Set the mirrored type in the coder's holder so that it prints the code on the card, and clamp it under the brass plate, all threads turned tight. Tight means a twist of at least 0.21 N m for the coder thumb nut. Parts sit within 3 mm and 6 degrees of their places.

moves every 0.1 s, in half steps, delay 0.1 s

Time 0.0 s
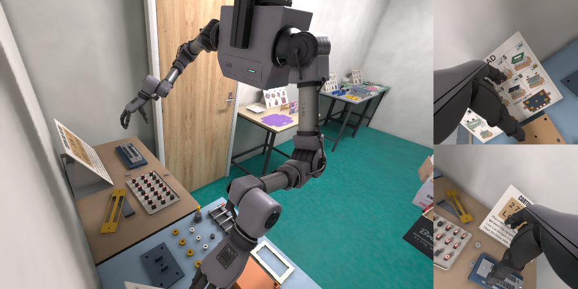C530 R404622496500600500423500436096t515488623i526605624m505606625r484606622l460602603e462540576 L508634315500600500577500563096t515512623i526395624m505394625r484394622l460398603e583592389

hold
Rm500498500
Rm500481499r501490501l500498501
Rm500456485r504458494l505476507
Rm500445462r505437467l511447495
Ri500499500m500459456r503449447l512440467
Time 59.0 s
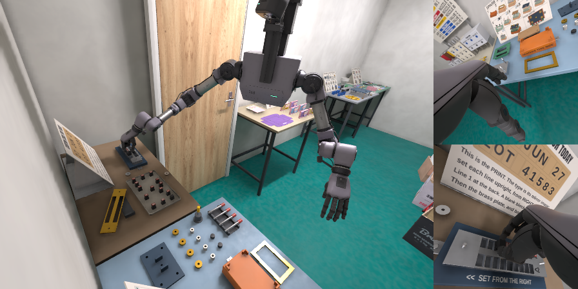C530 R379679518500600499408500462003t515534624i522560625m505545563r488542556l472540551e462611581 L621647396500600500538500592096t515512623i526395624m505394625r484394622l460398603e661629487

R497504501
R500510500
R500512500
R500508500
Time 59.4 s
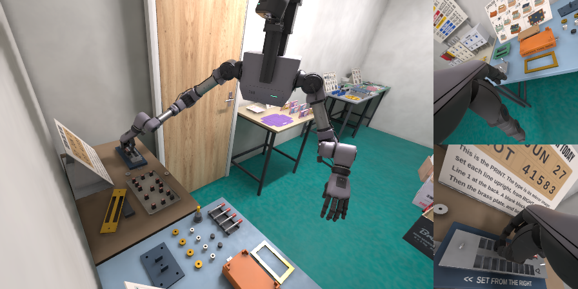C530 R378680518500600500408500462003t515534624i522560625m505545563r488542556l472540551e462612579 L621647396500600500538500592096t515512623i526395624m505394625r484394622l460398603e661629487

hold
hold
hold
R500506500t501505499i499495499
R500510500t500501500i500499500
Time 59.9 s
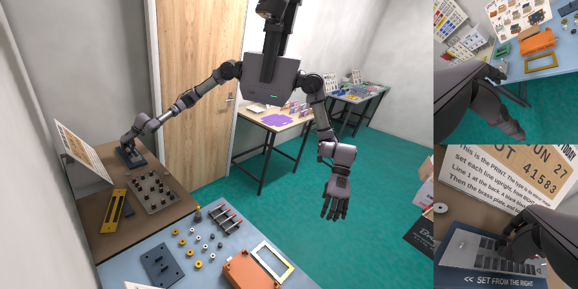C530 R378681518500600500408500462003t515534624i522560625m505545563r488542556l472540551e462613579 L621647395500600500538500592096t515512623i526395624m505394625r484394622l460398603e661629487

Rt500499500i500501500
R500502500
Rt500499500i500501500
Rt500499500i500501500
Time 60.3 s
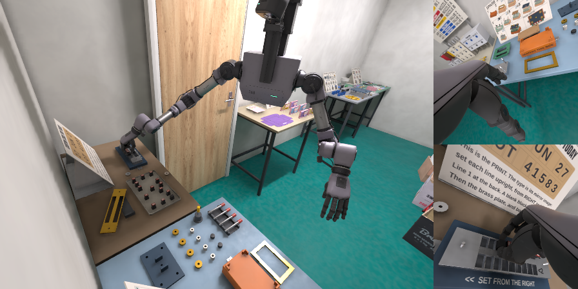C530 R378683518500600500408500462006t514533624i522561625m505545563r488542556l472540551e462613578 L621647396500600500538500592096t515512623i526395624m505394625r484394622l460398603e661629487

Rt500498500i500502500
R501496498
R509476491t500498500m500500502r500499502l500499501
R520458479t501498500m500499505r500499505l500499504
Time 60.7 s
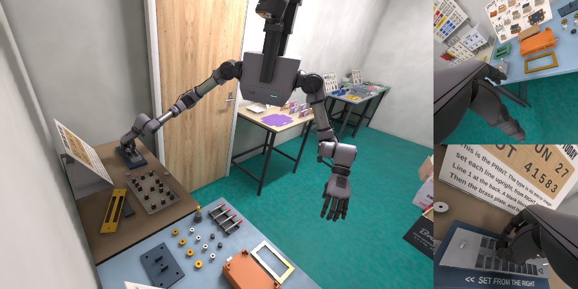C530 R378682518500600500408500462008t514531624i522563625m505545563r488542556l472540551e462613578 L621647396500600500538500592096t515512623i526395624m505394625r484394622l460398603e661629487

R541468456500498500500m500500506r500499505l501498505
R564486434m500500506r500499506l500498505
R575498422m500500505r500499505l500499504
R575500422500498500500m500499504l500500503
